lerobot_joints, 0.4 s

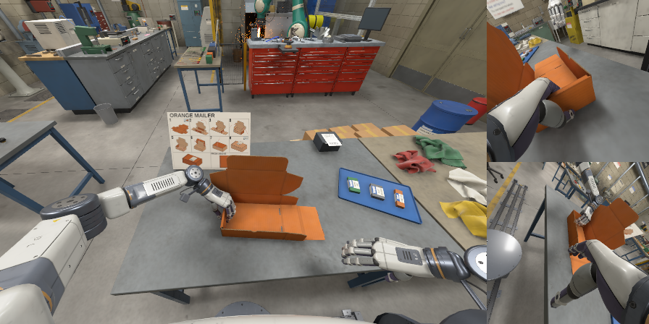R joints -50 36 48 130 99 -83 -70, 227 -357 923, 6 13 -99, 41 90 14, 96, tips 15 -12 123, 21 106 124, 4 106 125, -13 107 121, -28 103 103. L joints 59 31 -87 75 121 -66 -71, 444 60 822, -34 -10 -93, 19 97 -17, 4, tips 15 -39 123, 20 -58 126, 5 -57 124, -12 -58 120, -28 -55 109. Torso joints 745. Base. Head -2 45. Camera 130 -4 1459, 71 -3 -70, -4 -100 0
{"right_j1.pos": -50.3, "right_j2.pos": 35.7, "right_j3.pos": 48.3, "right_j4.pos": 129.8, "right_j5.pos": 98.6, "right_j6.pos": -83.0, "right_j7.pos": -70.0, "right_grip.pos": 100, "right_thumb_x.pos": 14.9, "right_thumb_y.pos": -12.3, "right_thumb_z.pos": 122.9, "right_index_x.pos": 21.0, "right_index_y.pos": 105.8, "right_index_z.pos": 124.1, "right_middle_x.pos": 4.4, "right_middle_y.pos": 106.0, "right_middle_z.pos": 125.4, "right_ring_x.pos": -12.6, "right_ring_y.pos": 106.6, "right_ring_z.pos": 121.4, "right_little_x.pos": -28.1, "right_little_y.pos": 103.5, "right_little_z.pos": 102.8, "left_j1.pos": 58.9, "left_j2.pos": 31.4, "left_j3.pos": -86.7, "left_j4.pos": 75.4, "left_j5.pos": 120.9, "left_j6.pos": -65.6, "left_j7.pos": -70.8, "left_grip.pos": 4, "left_thumb_x.pos": 15.1, "left_thumb_y.pos": -39.3, "left_thumb_z.pos": 123.1, "left_index_x.pos": 19.6, "left_index_y.pos": -58.4, "left_index_z.pos": 125.7, "left_middle_x.pos": 4.7, "left_middle_y.pos": -57.3, "left_middle_z.pos": 124.3, "left_ring_x.pos": -12.0, "left_ring_y.pos": -57.8, "left_ring_z.pos": 120.1, "left_little_x.pos": -27.7, "left_little_y.pos": -54.8, "left_little_z.pos": 109.4, "t1.pos": 744.7, "forward.pos": 0.0, "left.pos": 0.0, "turn_left.pos": 0.0, "pan.pos": -2.5, "tilt.pos": 44.8}

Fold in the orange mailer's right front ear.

{"right_j1.pos": -50.2, "right_j2.pos": 35.9, "right_j3.pos": 48.2, "right_j4.pos": 129.8, "right_j5.pos": 98.5, "right_j6.pos": -82.9, "right_j7.pos": -69.9, "right_grip.pos": 100, "right_thumb_x.pos": 15.0, "right_thumb_y.pos": -12.0, "right_thumb_z.pos": 123.5, "right_index_x.pos": 21.0, "right_index_y.pos": 106.0, "right_index_z.pos": 124.4, "right_middle_x.pos": 4.1, "right_middle_y.pos": 105.8, "right_middle_z.pos": 125.6, "right_ring_x.pos": -12.7, "right_ring_y.pos": 107.2, "right_ring_z.pos": 121.6, "right_little_x.pos": -27.8, "right_little_y.pos": 104.7, "right_little_z.pos": 101.8, "left_j1.pos": 58.9, "left_j2.pos": 29.7, "left_j3.pos": -86.9, "left_j4.pos": 72.4, "left_j5.pos": 121.7, "left_j6.pos": -68.3, "left_j7.pos": -72.1, "left_grip.pos": 0, "left_thumb_x.pos": 15.5, "left_thumb_y.pos": -61.2, "left_thumb_z.pos": 113.2, "left_index_x.pos": 19.9, "left_index_y.pos": -40.6, "left_index_z.pos": 118.7, "left_middle_x.pos": 4.3, "left_middle_y.pos": -51.6, "left_middle_z.pos": 121.4, "left_ring_x.pos": -12.0, "left_ring_y.pos": -58.1, "left_ring_z.pos": 120.5, "left_little_x.pos": -27.1, "left_little_y.pos": -54.6, "left_little_z.pos": 109.3, "t1.pos": 744.5, "forward.pos": -0.4, "left.pos": -7.7, "turn_left.pos": 1.0, "pan.pos": -2.5, "tilt.pos": 44.8}
